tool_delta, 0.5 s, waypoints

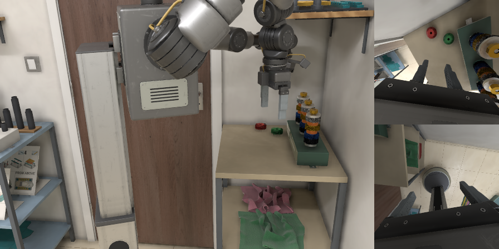R 241 328 980, 0 100 0, 20 0 -98, 110. L 401 412 1597, -22 97 8, 70 21 -68, 41. Base. Camera 670, -1 35 94, 100 4 0

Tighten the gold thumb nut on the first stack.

R500501500 L502493501502500496500 B500500500
